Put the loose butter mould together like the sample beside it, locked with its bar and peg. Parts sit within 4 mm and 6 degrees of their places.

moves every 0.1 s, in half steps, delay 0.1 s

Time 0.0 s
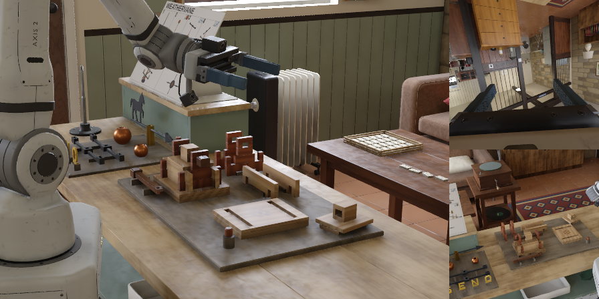C517 R517565574583516447554496584110e424492553

hold
B500500505
B500500518
B500500537
R499500502 B500500558
B501500576
R500500503 B501501589
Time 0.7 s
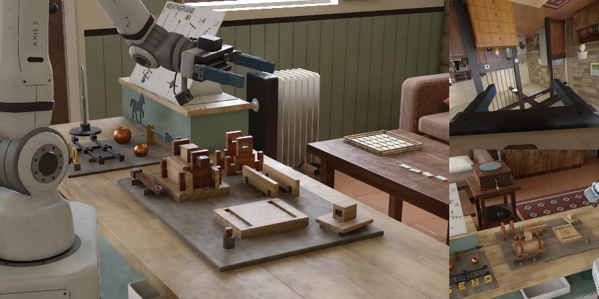C517 R515565580586516452549496587110e423492554

B501501594
R499500502 B501502595
B501501587
R500500500 B501501573
B501502553
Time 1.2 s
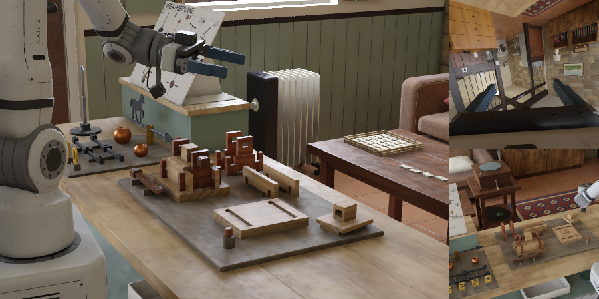C517 R504565603594516471530496595110e421492558

R502500501
hold
R501498496
R501502498
hold
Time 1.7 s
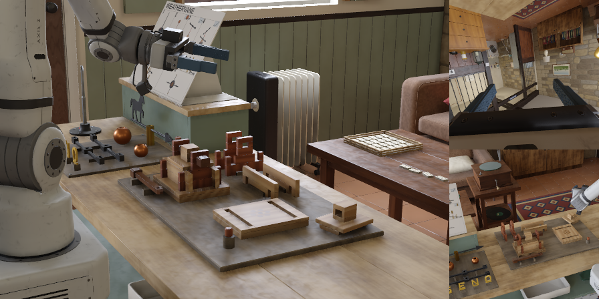C517 R499565611597516479522496598110e420492560

R501500498
hold
hold
hold
R502506520516506502460 B500500500
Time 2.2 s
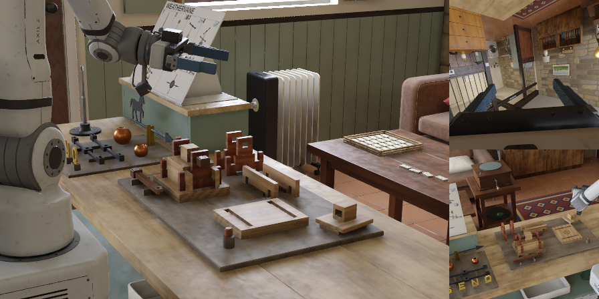C517 R499565611597516479521496598110e419492560

R507512543532514504460
R512520570548524507460
R513524584559530508460
R513526591565532510460
R513526594567532509460
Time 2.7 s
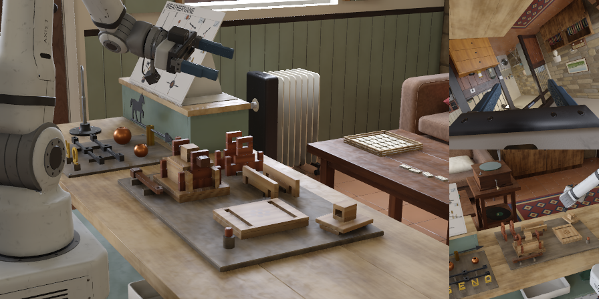C517 R501569624592527472537468587085e424494572

R513526594565534507464
R513526594565534507500
R512526595567534509500
R512526595565536510500
R512526598564536509500
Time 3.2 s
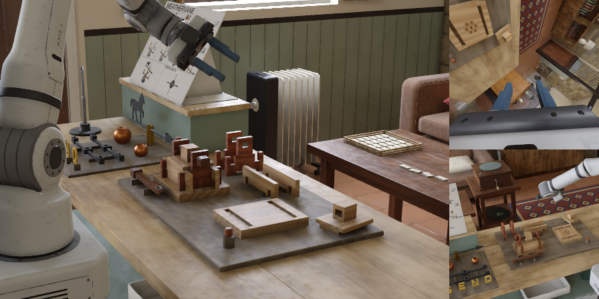C517 R504576648579552468561432541040e430501590

R514526599563538511500
R512524598563538511500
R512524598564538512500
R513526601563538513500
R512524603562540515500
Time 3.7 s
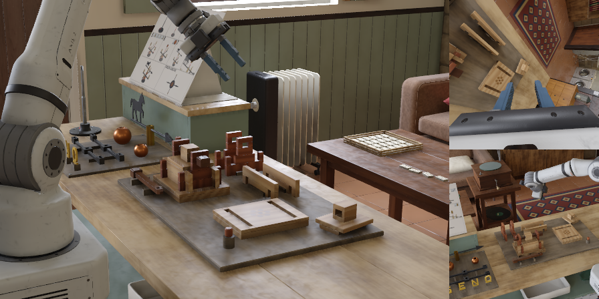C517 R508582674564574479570433477040e438510604

R513524604561540517500
R513524604561540519500
R513522604560540521500
R512522605556540523500
R512522605548534520500
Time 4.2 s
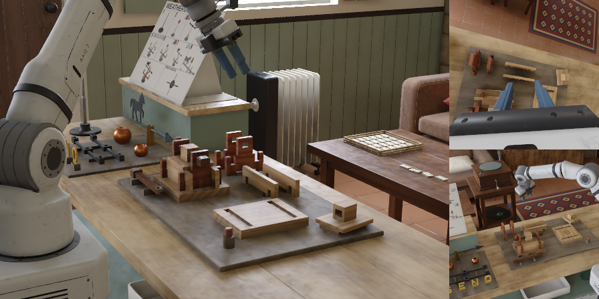C517 R511589701547588502559471424040e446522616

R514520599538524517500
R513514578523512510500
R508510555
R504506528
hold
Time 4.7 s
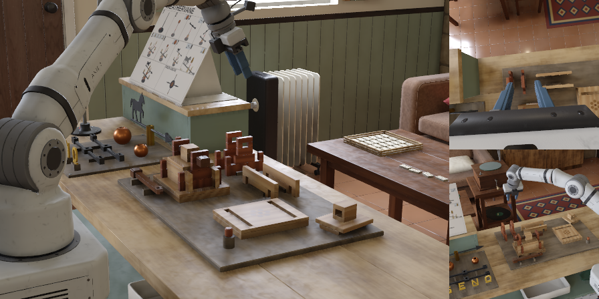C517 R514593723537591519544500410040e452540628

hold
hold
hold
R500506500e499510502
R500518500e499522502
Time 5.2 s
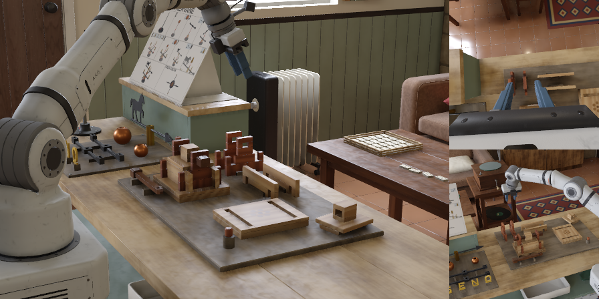C517 R514593725538591519545500411040e453542629

R500534500e499536502
R500546500e500544500
R500554500e500548500
R500556500e500546500
R500550500e500544500
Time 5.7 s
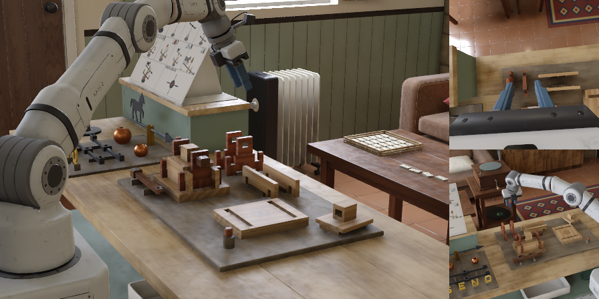C517 R514603725538591519545500411040e453551629

R500542500e500544500
R500542500e500544500
R498544499e500544500
R500546500e500546500
R500542500e500546500
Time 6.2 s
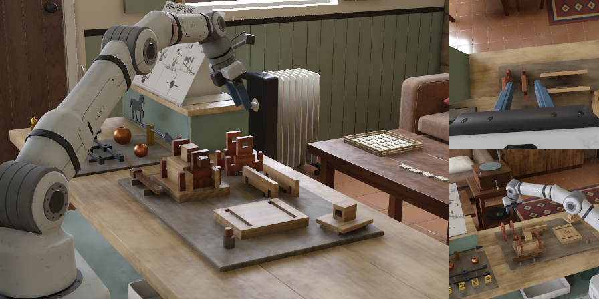C517 R514615725538591519545500411040e453562629

R500544500e500546500
R498544499e500546500
R500538500e500546500
R500526500e500540500
R500512500e500524500
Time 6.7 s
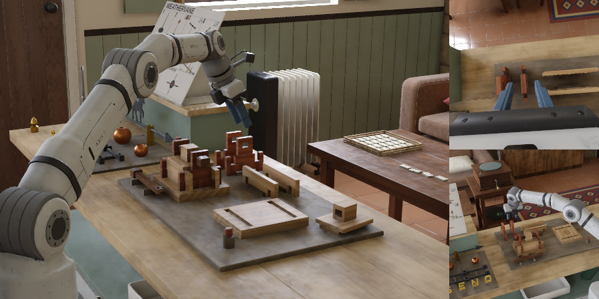C517 R514627725538591519545500411040e453574629

hold
hold
hold
hold
R502522501500504500500
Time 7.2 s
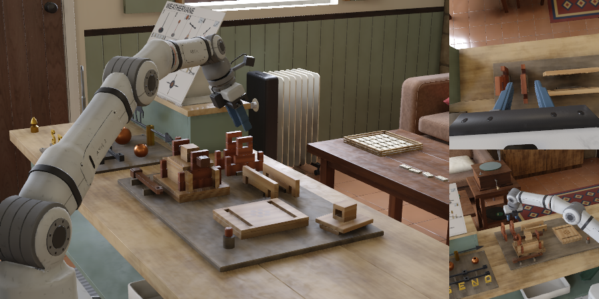C517 R514628725538591519545500411040e453577629

R503544502
R506558505
R508552506502502501500
R508546503
R506540502500500500500
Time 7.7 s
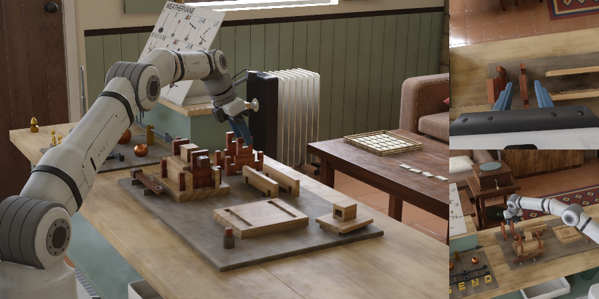C517 R515639726538591518542501409040e454580631

R503522502
hold
hold
R498498499
hold
hold
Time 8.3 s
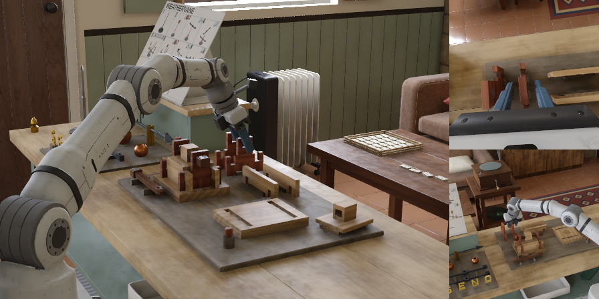C517 R516643726538591518543500410040e454582632

R500500500500500500460
hold
hold
hold
hold
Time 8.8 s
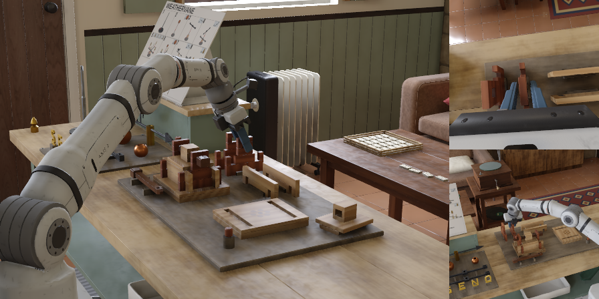C517 R516643726538591518543500410019e454582631

hold
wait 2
R500496500
R500474497
R499450492500496500500
R496434469500486497500
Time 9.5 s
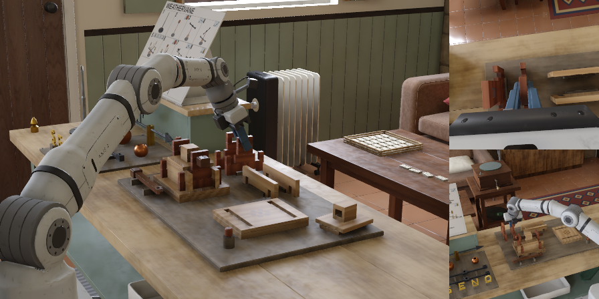C517 R516642726538591518543500410012e454581631

R494438445498474496500
R490450421498462493500
R490466409498456493500
R486482401496452495500
R485490395495450494500
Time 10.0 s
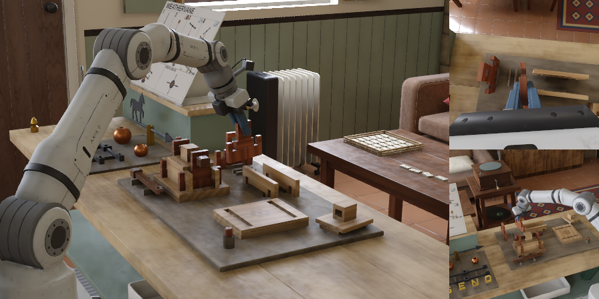C517 R514628711536589527564497423012e450558615

R485496392495448494500
R486496391495448494500
R486498391495448494500
R486500391496448492500
R485500389496448492500
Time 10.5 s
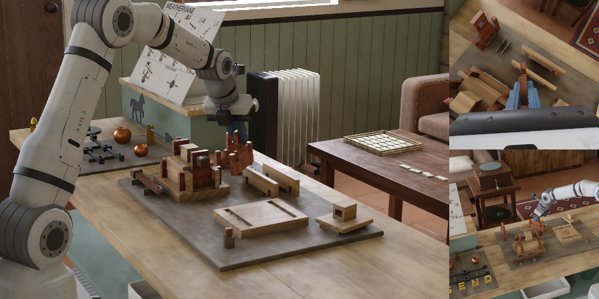C517 R510627684526588539591491460012e445540591

R485500389495446494500
R485498389495446494500
R485500389495446494500
R483504391496448492500
R484512397496450492500
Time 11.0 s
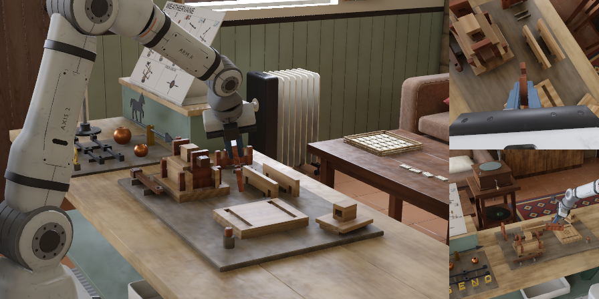C517 R506627655512588547599484505012e439532572

R486524403495454494500
R489534416495458494500
R493542444497472498500
R495540471498486499500
R497526490498494499500
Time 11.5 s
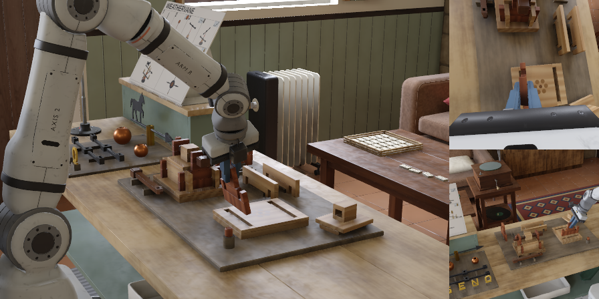C517 R503633633500588547589479540012e438530564

R500510497
hold
hold
hold
R504500501499500502500
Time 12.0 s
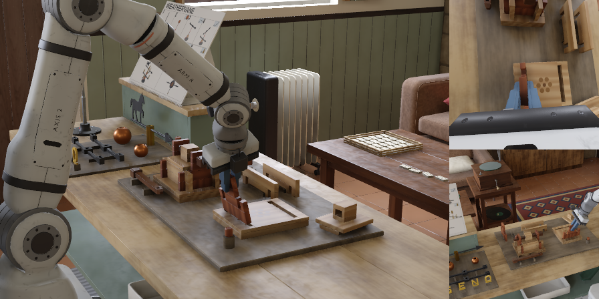C517 R503637632499589546588479543012e439531565

R508504503
R506506502
R500508500502500501500
R497506498
R497504498
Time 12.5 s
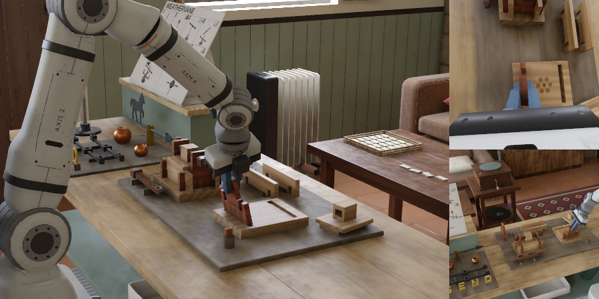C517 R504638632498589546588480543012e441531566

R498500499496500505500
R503500500494500511500
R508502503493500512500
R508504503493500512500
R506502505494500511500
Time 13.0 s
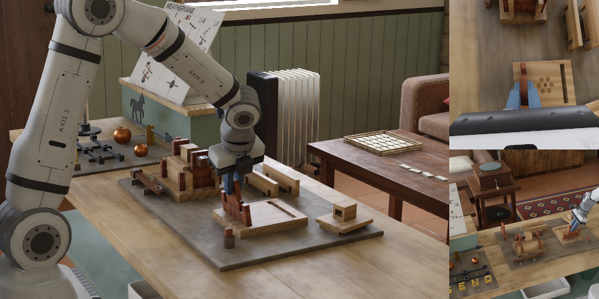C517 R504639632492590543589487544012e444532567

R506504505496500512500
R508504503496500512500
R508504503494500511500
R508504503494500508500
R504504501496502505500
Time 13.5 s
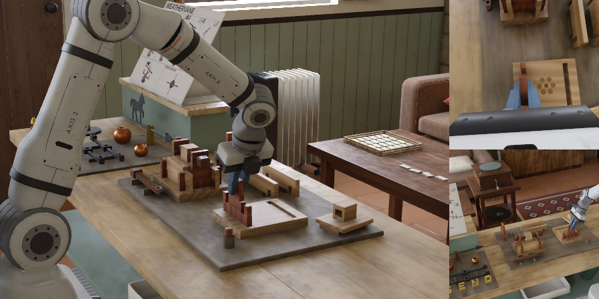C517 R506639633482590539590499544012e450535570

hold
hold
R500500500500500500500
hold
hold
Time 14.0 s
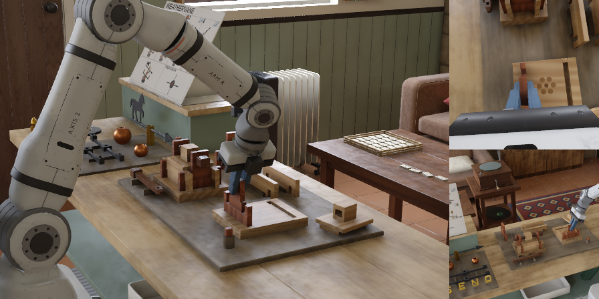C517 R507639633480590539590501544012e451536571

hold
R500500500500500500528
hold
hold
hold
hold
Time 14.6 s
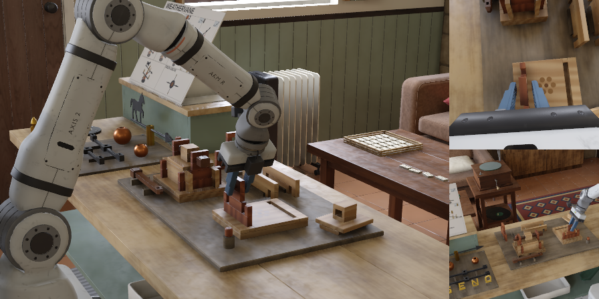C517 R507639633480590539590501544033e451536571

hold
hold
R500486500498500499500
R499464502
R499444514500504497500
R500438533501512498500
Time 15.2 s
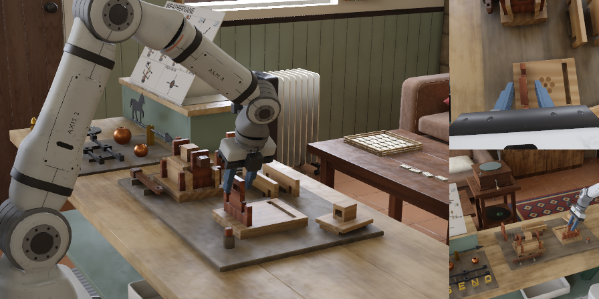C517 R507636633480590538590501544040e450535570

R499448560504524498500
R501466584504534498500
R500484601507542498500
R502496608507544498500
R500500608507546498500
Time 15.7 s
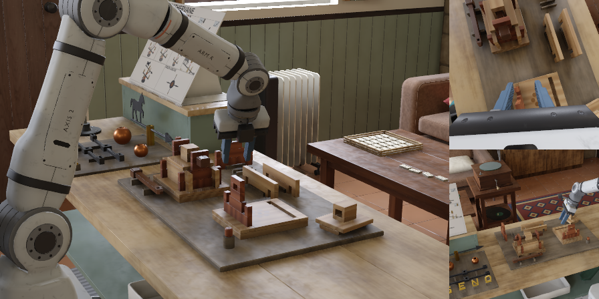C517 R507625650492590544598498522040e445534573

R500500611507546498500
R500500611507546498500
R501500610508546496500
R501502610508546496500
R501502610508546496500
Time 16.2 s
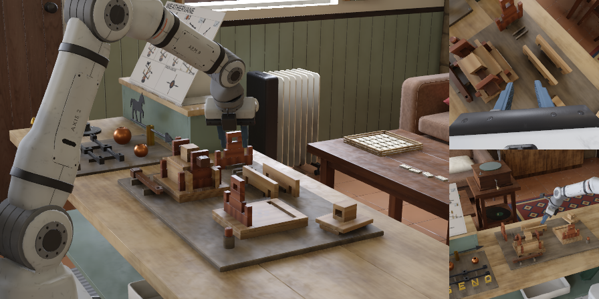C517 R507626678512588547598496481040e445537585

R501500610507546498500
R501500610508548499500
R501502607510548497500
R501502607508546496500
R499502606507546498500
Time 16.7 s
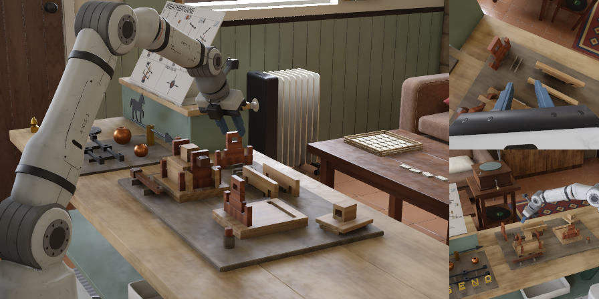C517 R507626706533585542582497443040e445547604

R500502604507546498500
R500506598507546498500
R501512594507542498500
R501520574505534496500
R500528546502522497500
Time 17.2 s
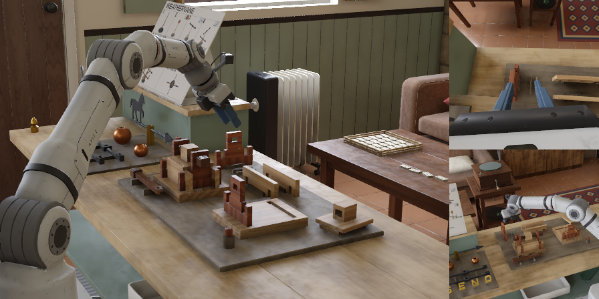C517 R507628734550582528551499414040e446577632

R498520522502510497500
R501510508
R502502501
hold
hold
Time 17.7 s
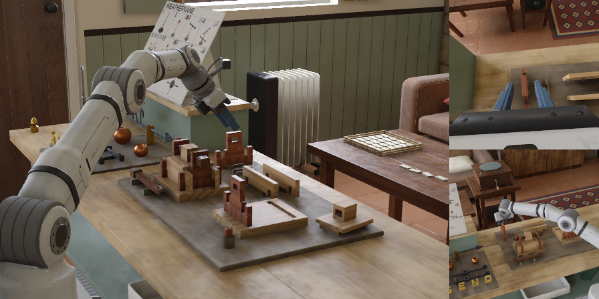C517 R507632739553581526544499410040e446583636

R503510500502500501500
R506524502
R510538503
R511542506
R509540505
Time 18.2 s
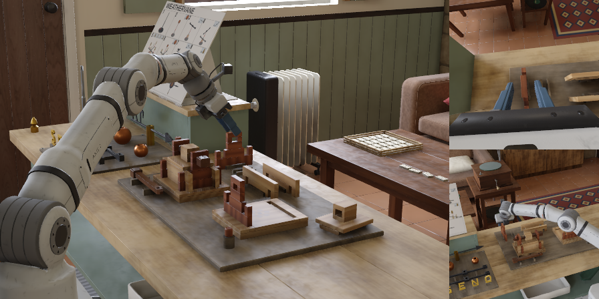C517 R508636739553581526544500410040e446584636

R508532503
R504522501
R502508501
hold
hold
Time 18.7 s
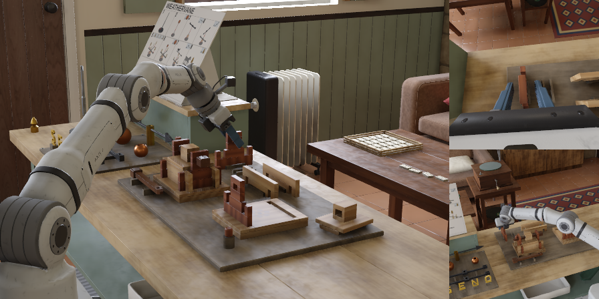C517 R510643740553581526544500410040e448587637

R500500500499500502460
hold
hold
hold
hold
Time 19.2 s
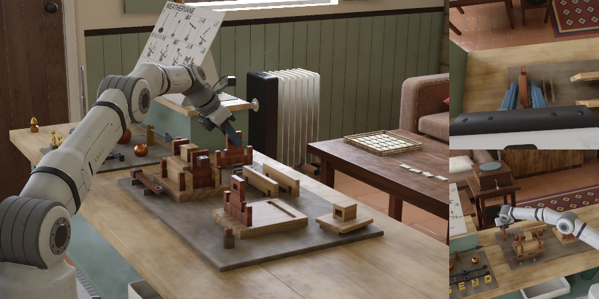C517 R510643740552581526544500410019e448588638

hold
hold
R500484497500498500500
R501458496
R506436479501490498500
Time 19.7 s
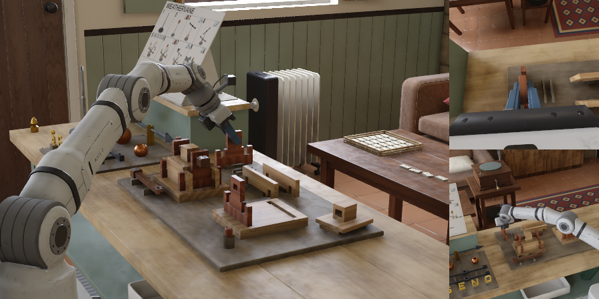C517 R510642740552581526545500411012e448588637

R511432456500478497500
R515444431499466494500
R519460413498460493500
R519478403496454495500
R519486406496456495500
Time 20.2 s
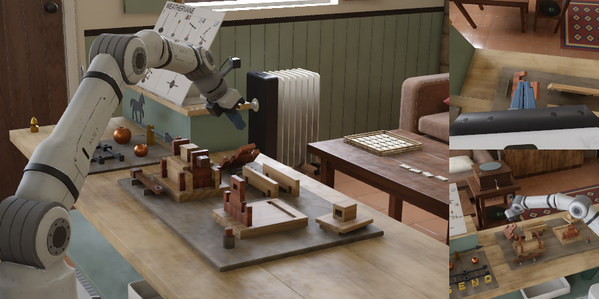C517 R513628725547579539566497425000e448564622

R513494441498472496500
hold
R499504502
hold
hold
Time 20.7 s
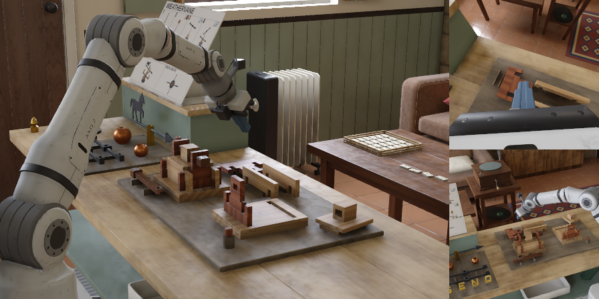C517 R515627715542579546578495437000e449553610

R502508501496484502540
R503518502490468503540
R508530503486452502540
R506534505484440505540
R508538503481434505540
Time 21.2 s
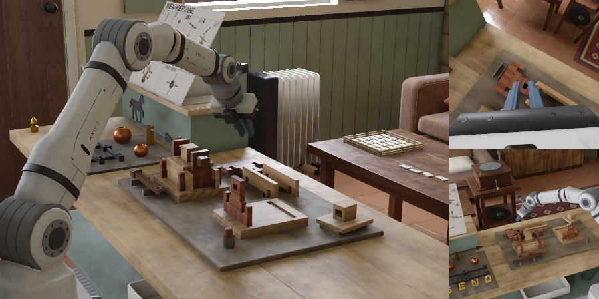C517 R516631715529583548591492459020e452555610

R508538503481432505540
R506540502482432504532
R507538501482434504500
R508536499481436505500
R508534499484440505500
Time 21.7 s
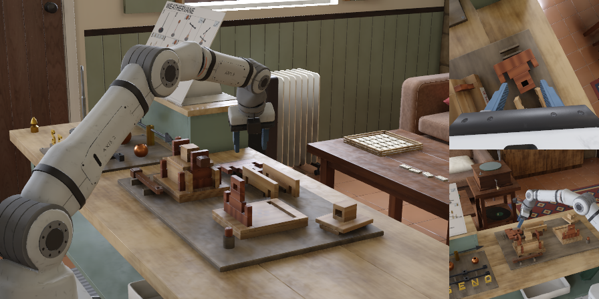C517 R518641716497591541598495518065e464569617

R507530498486452505500
R504520498490468503500
R501510498494484501500
R501502498
R501498498500498500500
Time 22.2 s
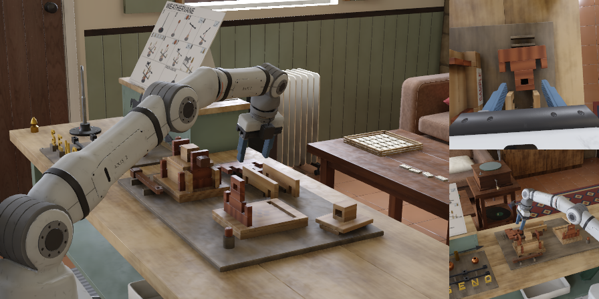C517 R519646716483594530588501548066e473589624

R500498500
hold
R499502502
R498518503
R498534506500498500500
